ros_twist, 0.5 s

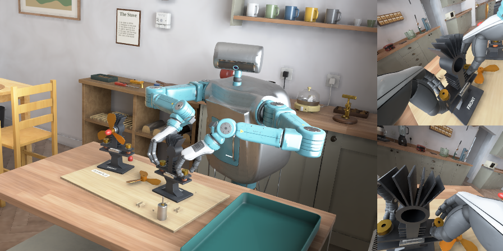R 558 126 127, 11 40 -91, 97 -26 0, 28, tips 14 25 124, 22 68 125, 4 68 125. L 523 236 127, -5 -34 -94, -99 11 1, 30, tips 16 -25 124, 21 -69 126, 4 -69 125. Base. Camera 1312 1338 707, -55 -78 -29, -83 56 7

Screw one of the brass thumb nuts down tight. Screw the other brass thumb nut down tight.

right_twist: {linear: {x: -0.005, y: -0.004, z: 0.000}, angular: {x: 0.02, y: 0.00, z: 1.21}}
right_gripper: {position: 0.016}
right_thumb: {thumb_x: 0.002, thumb_y: 0.016, thumb_z: 0.002}
right_index: {index_x: -0.001, index_y: -0.017, index_z: 0.002}
right_middle: {middle_x: 0.000, middle_y: -0.007, middle_z: 0.000}
left_twist: {linear: {x: 0.003, y: -0.004, z: 0.001}, angular: {x: 0.01, y: -0.01, z: 1.22}}
left_gripper: {position: 0.020}
left_thumb: {thumb_x: -0.001, thumb_y: -0.010, thumb_z: -0.001}
left_index: {index_x: 0.000, index_y: 0.013, index_z: 0.000}
left_middle: {middle_x: 0.000, middle_y: 0.012, middle_z: -0.001}
cmd_vel: {linear: {x: 0.000, y: 0.000}, angular: {z: 0.000}}
